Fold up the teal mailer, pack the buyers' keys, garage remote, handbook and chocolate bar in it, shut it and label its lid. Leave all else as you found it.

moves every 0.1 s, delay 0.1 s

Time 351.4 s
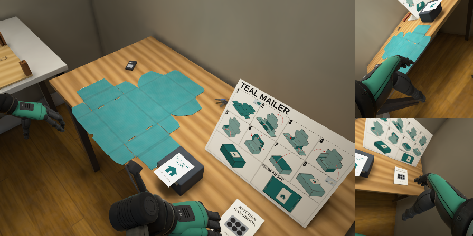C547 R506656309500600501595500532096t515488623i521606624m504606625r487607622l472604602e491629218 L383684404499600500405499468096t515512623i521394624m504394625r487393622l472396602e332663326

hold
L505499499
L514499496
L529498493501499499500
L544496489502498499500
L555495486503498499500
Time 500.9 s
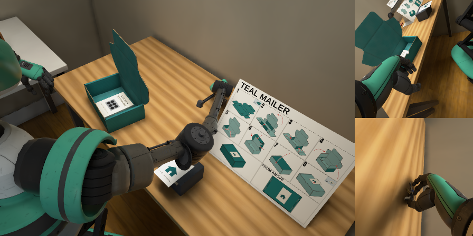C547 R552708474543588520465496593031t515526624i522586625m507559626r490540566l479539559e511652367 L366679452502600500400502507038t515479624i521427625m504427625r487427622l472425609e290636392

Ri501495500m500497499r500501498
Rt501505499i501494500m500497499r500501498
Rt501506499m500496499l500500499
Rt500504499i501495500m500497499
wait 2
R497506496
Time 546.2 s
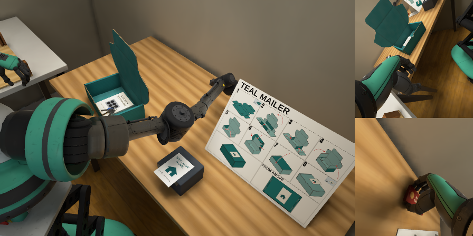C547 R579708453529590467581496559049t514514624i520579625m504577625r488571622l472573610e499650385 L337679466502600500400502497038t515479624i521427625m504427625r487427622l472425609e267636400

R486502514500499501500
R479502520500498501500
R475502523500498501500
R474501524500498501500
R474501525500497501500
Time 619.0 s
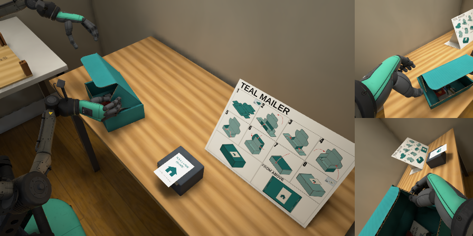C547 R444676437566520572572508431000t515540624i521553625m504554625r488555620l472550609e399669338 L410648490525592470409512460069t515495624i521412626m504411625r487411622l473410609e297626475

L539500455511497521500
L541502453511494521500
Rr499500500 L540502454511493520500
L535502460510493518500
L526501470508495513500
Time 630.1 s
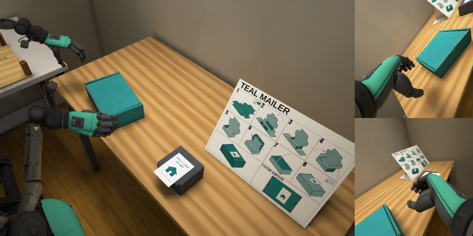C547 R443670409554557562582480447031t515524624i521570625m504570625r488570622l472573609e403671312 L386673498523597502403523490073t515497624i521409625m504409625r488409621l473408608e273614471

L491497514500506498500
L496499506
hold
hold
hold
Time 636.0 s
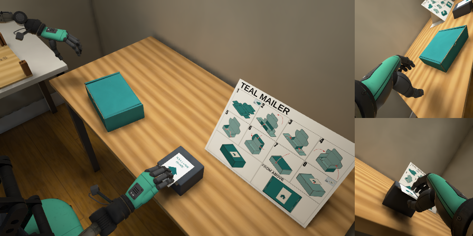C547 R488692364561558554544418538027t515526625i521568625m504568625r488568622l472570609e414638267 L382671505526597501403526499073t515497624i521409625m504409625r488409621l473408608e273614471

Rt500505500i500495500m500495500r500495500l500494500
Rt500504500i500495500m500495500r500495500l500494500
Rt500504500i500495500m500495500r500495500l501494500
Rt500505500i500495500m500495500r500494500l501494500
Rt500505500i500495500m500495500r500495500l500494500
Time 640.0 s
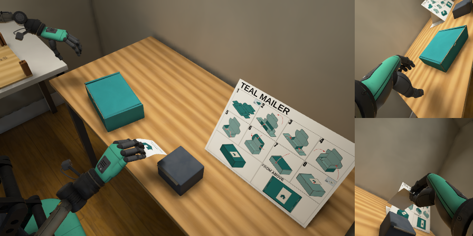C547 R470664375572539557531408525000t515542623i521553625m504553625r488546620l472551610e415630263 L382671505526597501403526499073t515497624i521409625m504409625r488409621l473408608e273614471

R472501556502503498500
R472501556501503497500
R471501556501503497500e492543550
R471501556501503498500
R472501556502502498500
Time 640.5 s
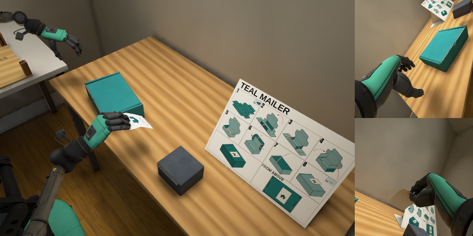C547 R456664403577535554528406520000t515542623i521553625m504553625r488546620l472551610e411658285 L382671505526597501403526499073t515497624i521409625m504409625r488409621l473408608e273614471

R472501555502502498500
R472500555502503498500
R471501555501503498500e484514560
R472501555501503498500e484507561
R472501555501503498500
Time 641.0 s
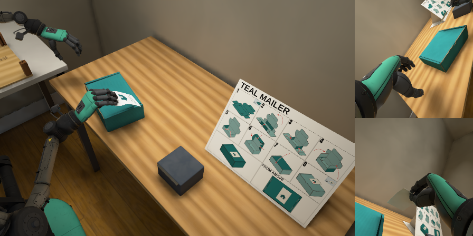C547 R441665434581530549526405516000t515542623i521553625m504553625r488546620l472551610e402671321 L382671505526597501403526499073t515497624i521409625m504409625r488409621l473408608e273614471

R472501555502503498500
R472501553501502498500
R475500549501502498500e487483556
R481500538501502499500t501511496m500495497e495480546
R488500525e499482532
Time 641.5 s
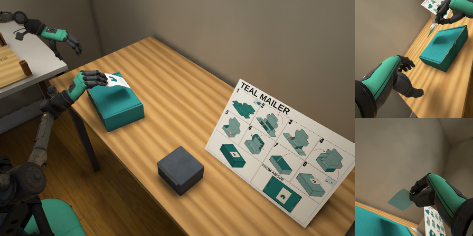C547 R429665459585526546523403512000t515542623i521553625m504553625r488546620l472551610e393666350 L382672505526597501403526499073t515497624i521409625m504409625r488409621l473408608e273614471

R494501511500500500500e499491515
R498499503500500500500
hold
hold
hold
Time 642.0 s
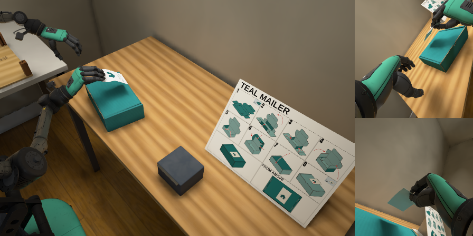C547 R427665462585526546523403512000t515542623i521553625m504553624r488546620l472551610e393663354 L382672505526597501403526499073t515497624i521409625m504409625r488409621l473408608e273614471

hold
R501504500
R500509499e503498502
R500516499e504496504
R500521499499500501500e503495505
R499522499498500503500e501495505
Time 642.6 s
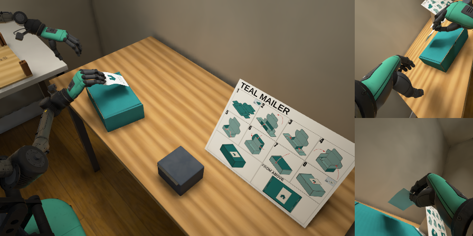C547 R427670462585526546523403512000t515542623i521553625m504553624r488546620l472551610e394663354 L382672505526597501403526499073t515497624i521409625m504409625r488409621l473408608e273614471

R498520499497500505500e502496503
R497517498496500508500e505498500
R496514498495500510500e508499497
R497510498494499512500e510498496
R497509498492500513500e511496496
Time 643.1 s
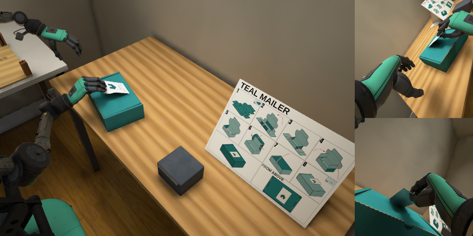C547 R426680461581538544534408517000t515542623i521553625m504553624r488546620l472551610e396661356 L382672505526597501403526499073t515497624i521409625m504409625r488409621l473408608e273614471

R498506499492500514500e512494497
R498506499492500514500e512494499
R499504499492500514500e513493499
R500503499493500513500e512491501
R500502499494500510500
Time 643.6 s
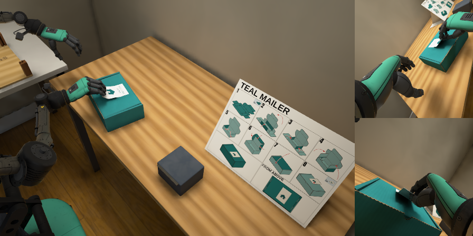C547 R424684460567564537557423530000t515542623i521553625m504553624r488546620l472551610e403658354 L382672505526597501403526499073t515497624i521409625m504409625r488409621l473408608e273614471

R500501500496500507500e507493502
hold
R500499500
hold
hold
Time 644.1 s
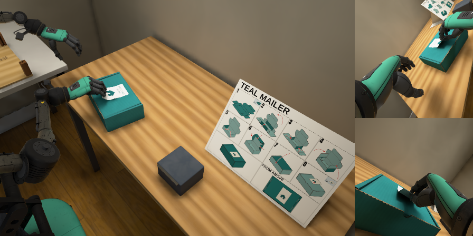C547 R424685460563569534561428533000t515542623i521553625m504553624r488546620l472551610e405656355 L382672505526597501403526499073t515497624i521409625m504409625r488409621l473408608e273614471

Rt500505498i499495498m500498499
Rt499500500i500500501m500499500
Rt500499500i500501500m500501500r500501500l500501500
Rt500498500i500502500m500502500r500502500l500502500
Rt500498500i500502499m500503500r500503500l500503500
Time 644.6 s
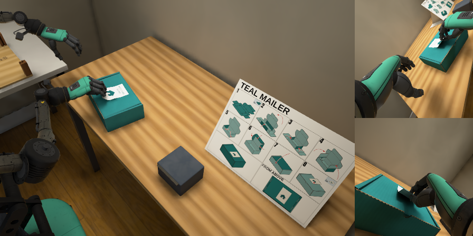C547 R424685460563569534561428533000t515540623i521554625m503554625r488547620l472552610e405656355 L382671505526597501403526499073t515497624i521409625m504409625r488409621l473408608e273614471

Rt500497500i500503500m500503500r500504500l500504500
Rt500493500i500506500m500506500r500509501l500506500
Rt500492500r500509501l500509500
Rt500492501r500510501l500508500
Rt500494501
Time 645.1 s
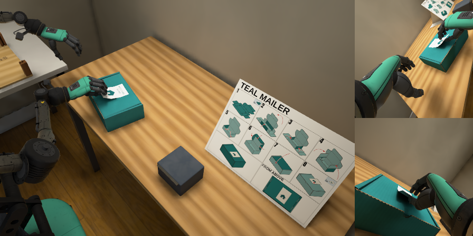C547 R424685460563569534561428533012t515533623i521560625m503560625r488557621l472560610e405656355 L382672505526597501403526499073t515497624i521409625m504409625r488409621l473408608e273614471

Rt500496501
Rm501501501
hold
Rt499500500i500501500
Rt499501500
Rt499502500
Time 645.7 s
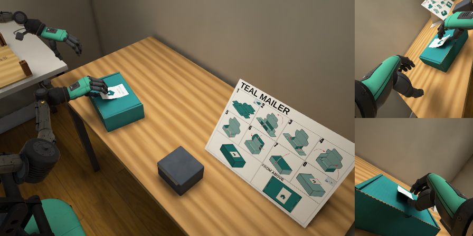C547 R424685460563569534561428533018t515528624i521561625m504562626r488562621l472564610e404656355 L382672505526597501403526499073t515497624i521409625m504409625r488409621l473408608e273614471

R496499498t499502500
R493499495t499502500
R489499493t500502500
R487499492
R487499492t500501500
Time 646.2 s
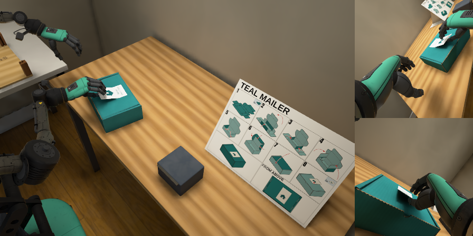C547 R421685458563569534561428533015t515532625i521561625m504562626r488562621l472564610e404657354 L382672505526597501403526499073t515497624i521409625m504409625r488409621l473408608e273614471

R490499493
R494500496
hold
hold
R500499500
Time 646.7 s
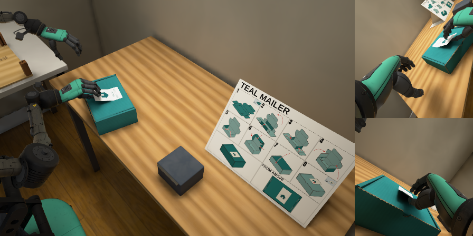C547 R418685456563569534561428533014t515532625i521561625m504562626r488562621l472564610e404658353 L382672505526597501403526499073t515497624i521409625m504409625r488409621l473408608e273614471

hold
Ri499503500m500504499r501504500l500507501
Ri499508502m500504500r501507502
Rm500506501r501507502l500507500
Ri500508501m500507502r500507502l501507500
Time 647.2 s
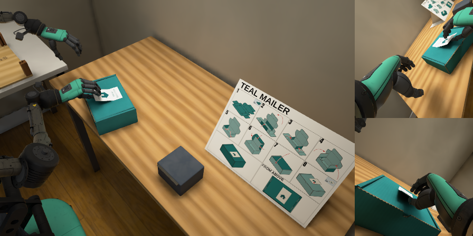C547 R418685456563569534561428533018t515532624i520566626m504565625r488566622l472570611e404658353 L382672505526597501403526499073t515497624i521409625m504409625r488409621l473408608e273614471

Ri500508501m500507502r500508501l501507500
Ri500508501m500506501r500508501l501507500
Ri500508501m500506501r500508501l501507499
Ri500508500m500505500r500508501l501507499
Ri500508500m500505500r500507500l502507499
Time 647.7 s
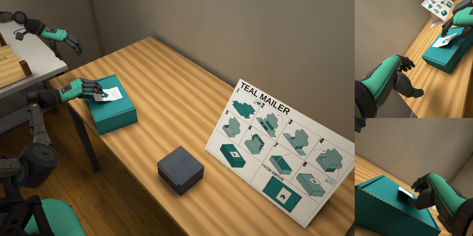C547 R418685456563569534561428533029t515532625i520578628m504575628r489578624l473580610e404658353 L382672505526597501403526499073t515497624i521409625m504409625r488409621l473408608e273614471

Ri500508500m500505500r500506500l501507499
Ri500508499m500506500r500506499l500506499
Ri500507499m500506500r500506499l499506498
Ri500506499m500506500r500506499l499505498
Ri500507499m500506500r499506499l499504499
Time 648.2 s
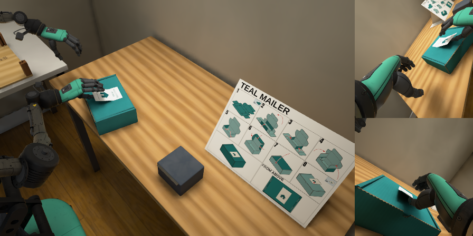C547 R418685456563569534561428533039t515532625i521589627m504582627r488587624l474589608e404658353 L382672505526597501403526499073t515497624i521409625m504409625r488409621l473408608e273614471

R500499500499500503500i500507499m500505500r499506499l500501500
R501498500497500506500m500505499r499506499e504497501
R502497501494501511500m500505499r500506499l500502499e509490504
R503496502492501516500m500505499r500505499e511486506
R504496502490501519500m500506499r500503499l500502500e513483508
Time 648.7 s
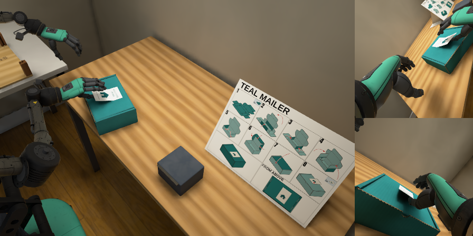C547 R418685456558575531567434535047t515532625i521598626m504590627r487596623l474593607e405657353 L382672505526597501403526499073t515497624i521409625m504409625r488409621l473408608e273614471

R504497502490501520500m500506499e514480509
R504497502490501520500m500505499e515477510
R505497503490501520500l499503499e514475511
R505498503489501520500l499504498e512474511
R505498503489501520500e510473511
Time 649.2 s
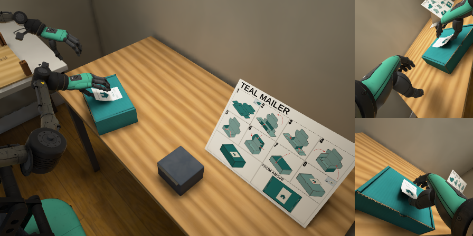C547 R419684457526596514586471542051t514532624i521598626m504598625r487599622l473596606e413644359 L382672505526597501403526499073t515497624i521409625m504409625r488409621l473408608e273614471

R504498502490501521500e509473511
R505498502490501520500e506474511
R505499502490501519500l499503499e502477512
R505500502491501517500e499480512
R503504501493501513500e498487509
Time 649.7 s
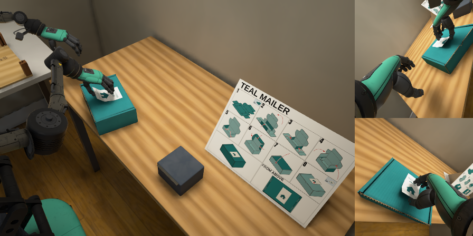C547 R420684458492600497590509543051t514532624i521598626m504599625r487599622l473596606e415632365 L382671505526597501403526499073t515497624i521409625m504409625r488409621l473408608e273614471

R502506501496501508500e498493506
R501509500e499497503
R500509500500500501500e499498501
R500508500e500497501
R501506499e501497501
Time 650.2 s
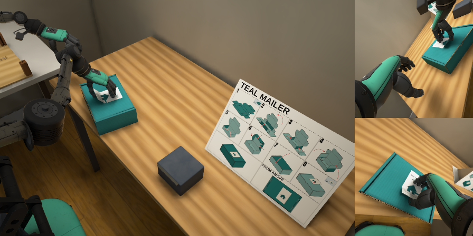C547 R420687458481598492589520542053t515531625i521598626m504598625r487599622l472598605e415629366 L382671505526597501403526499073t515497624i521409625m504409625r488409621l473408608e273614471

R501506499
Ri501502499m500500501
Ri501503499
Rm500499502
Ri500500499
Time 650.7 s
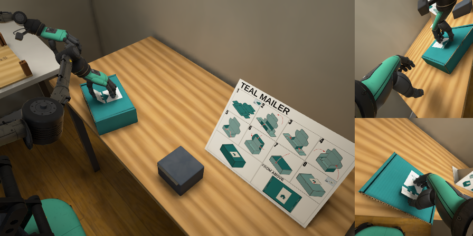C547 R420687458482598493589519542054t515530625i521599625m504598625r487599622l472598605e415628366 L382671505526597501403526499073t515497624i521409625m504409625r488409621l473408608e273614471

Rt499490500i500498500
R500506499t498486501m501501501
Rt497481502m501503501
Rt496481501m500506500
Rt496481500m500508500
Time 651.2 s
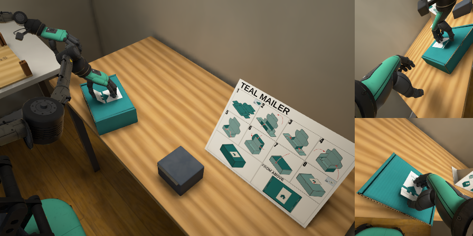C547 R421687458483598493589518541064t513518626i521599625m504595626r487599622l472598605e415628366 L382671505526597501403526499073t515497624i521409625m504409625r488409621l473408608e273614471

Rt497484498m500508499
Rt498488498m499508499
Rt499491498
Rt499495499m499505500
Ri499497501m500504500
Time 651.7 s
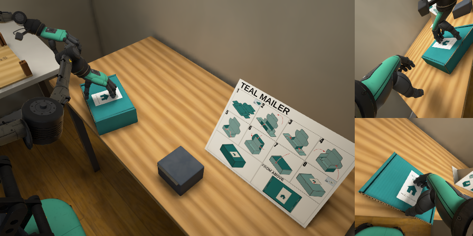C547 R420687458483598493589519542085t510498624i521599625m504598624r487599622l472598605e415628366 L382671505526596501404526499073t515497624i521409625m504409625r488409621l473408608e273614471

Rm500503501
Rt500499500m501501501
Rt500498500i499497501m501500501
R500504499m502500501
R500501499t500498499i499499500
R500497499t499496499i499500500m502501501e502494501
R500490499i500502500m501502501e505487501
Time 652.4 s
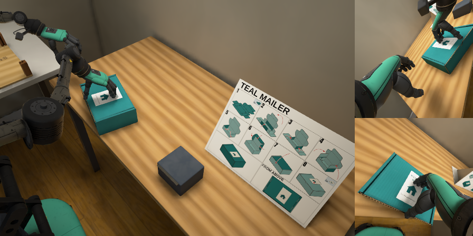C547 R421687458482598492589519541088t509493624i520596626m505597625r487599622l472598605e416627366 L382671505526597501403526499073t515497624i521409625m504409625r488409621l473408608e273614471

R500483499t500499500
R500482499m499501500
R500487499t501503501i501501500
R500494500i501502499m499500499
R500498500
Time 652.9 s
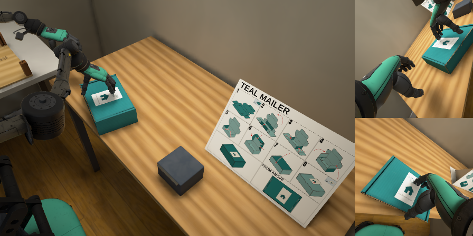C547 R421681458482598492589520542092t509491623i521599626m505599626r487599622l472598605e417623366 L382671505526597501403526499073t515497624i521409625m504409625r488409621l473408608e273614471

hold
Ri500499500
hold
Rt506504500i500495500m500496500r500496500l500498501
R501500501500500499500
R502501502501500498500t505504500
